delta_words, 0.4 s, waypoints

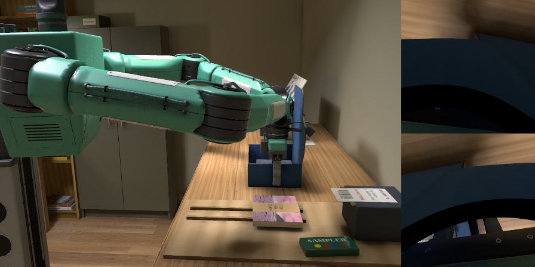R 206 367 1040, -1 100 -1, -13 -1 -99, 40. L 238 366 1258, 1 100 2, -13 2 -99, 41. Base. Camera 392, -1 21 98, 100 3 0

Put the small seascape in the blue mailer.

R left 1 down 10 away 5 tipaway 1 open 3 L left 2 down 11 near 7 tipnear 1 open 3 B500500500
